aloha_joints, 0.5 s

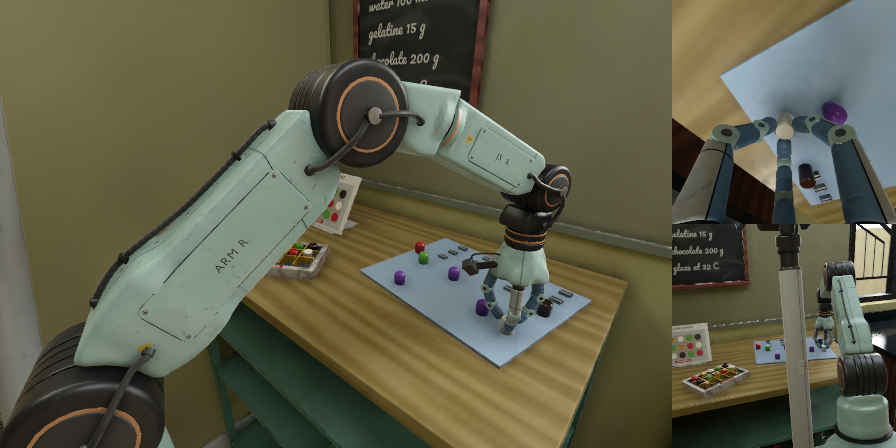R joints 19 35 74 3 62 -42, 548 -188 42, 0 -1 -100, 92 38 0, 21, tips 0 -18 147, 17 9 146, -16 9 147. Torso joints 232. Base. Camera -34 -344 454, 64 67 -39, 71 -70 -3
[0.325, 0.604, 1.287, 0.055, 1.085, -0.740, 0.15, 0.000, -0.018, 0.147, 0.017, 0.009, 0.146, -0.016, 0.009, 0.147, 0.232, 0.000, 0.000, 0.000]

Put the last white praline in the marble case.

[0.285, 0.498, 1.300, 0.045, 1.176, -0.692, 0.05, 0.000, -0.013, 0.145, 0.011, 0.006, 0.144, -0.010, 0.006, 0.144, 0.232, 0.000, 0.000, 0.000]
